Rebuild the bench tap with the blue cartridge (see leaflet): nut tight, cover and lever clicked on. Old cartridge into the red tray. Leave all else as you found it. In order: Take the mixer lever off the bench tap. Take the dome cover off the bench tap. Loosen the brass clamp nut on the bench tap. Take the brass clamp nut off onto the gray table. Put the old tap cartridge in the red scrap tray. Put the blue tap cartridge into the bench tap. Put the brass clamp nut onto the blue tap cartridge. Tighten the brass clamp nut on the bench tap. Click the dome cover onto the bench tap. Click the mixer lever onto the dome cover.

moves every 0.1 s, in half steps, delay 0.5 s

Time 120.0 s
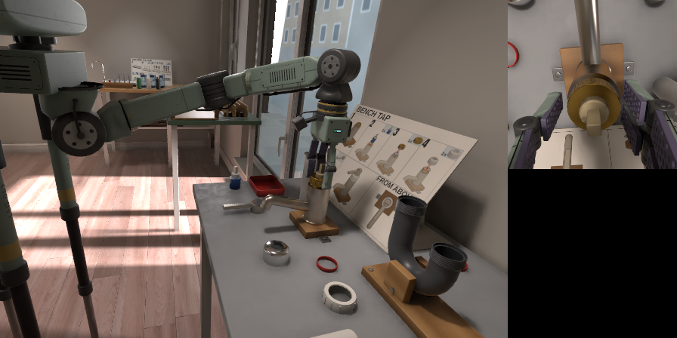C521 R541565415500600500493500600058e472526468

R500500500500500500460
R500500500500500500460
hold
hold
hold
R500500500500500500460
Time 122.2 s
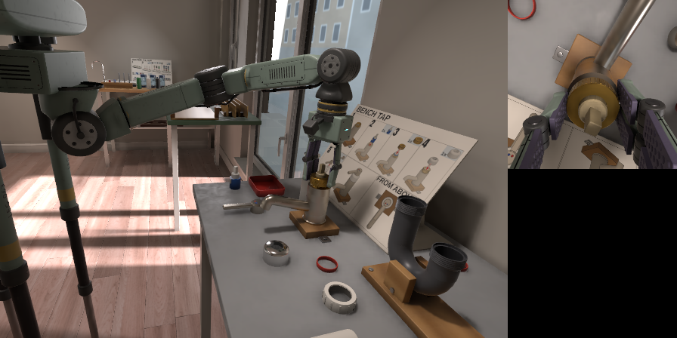C521 R541565415500600500417500555047e471523468

R498500498500390500500
R498500498500392500500
R498500498500392500500
R498500498500392500500e500500500
R498500498500392500500
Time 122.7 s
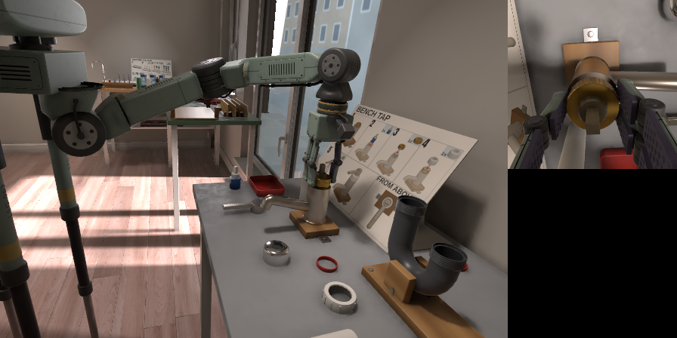C521 R542565415500600500410500457047e469518467

R498500498500390500500e500500500
R498500498500390500500e502506502
R498500498500392500500
R498500496498392500500e498496500
R498500496498392500500e502506502
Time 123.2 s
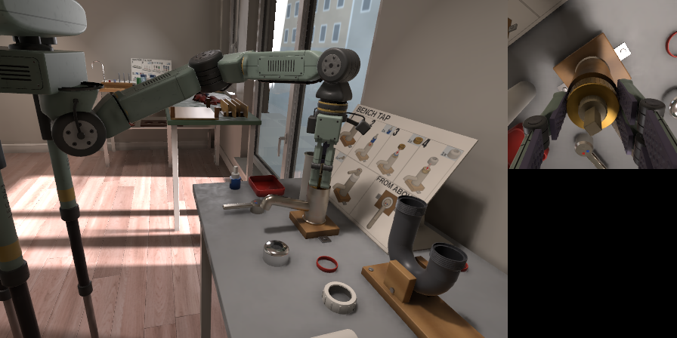C521 R542565415500600500500500400047e468515466

R500500496498392500500
R500500496498392500500e500496498
R500500496500412500500e502508502
R500500498500440500500
R500500498498470500500
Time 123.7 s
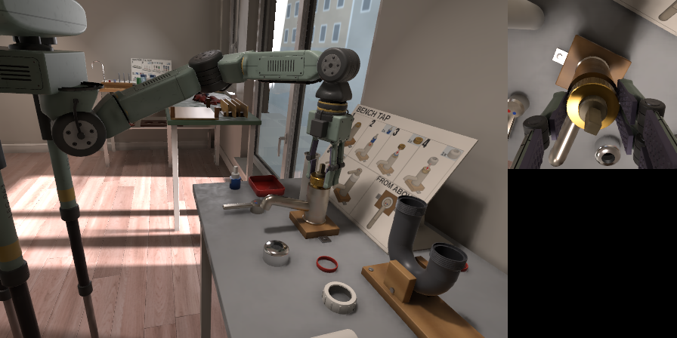C521 R541565415500600500580500441047e468515466

hold
R500500498500498500500
hold
hold
R500500498500502500511
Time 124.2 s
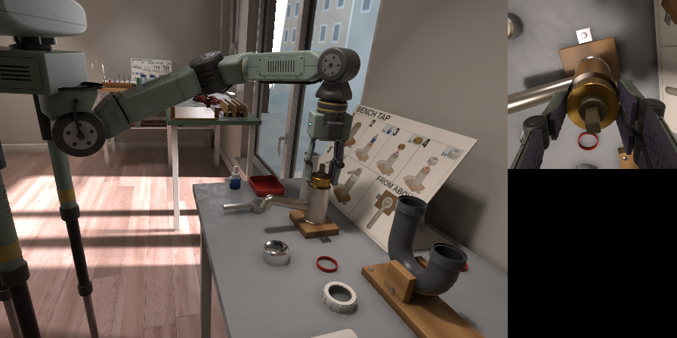C521 R541565415500600500599500514047e468515466

hold
hold
hold
hold
R500500500500522500500
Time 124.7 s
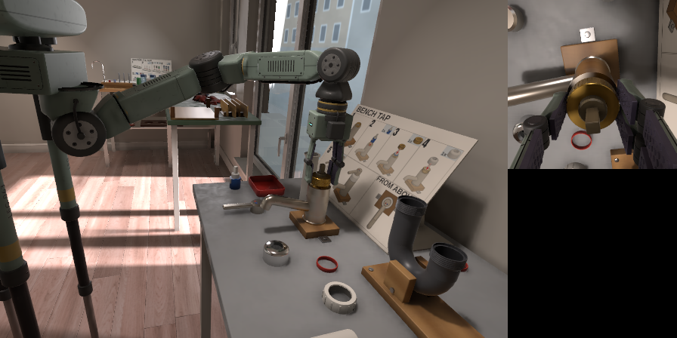C521 R541565415500600500599500516047e468515466

R500500500500550500500
R500500500500576500500
R500502500500596500500
R500500500500606500500
R500500500500610500500
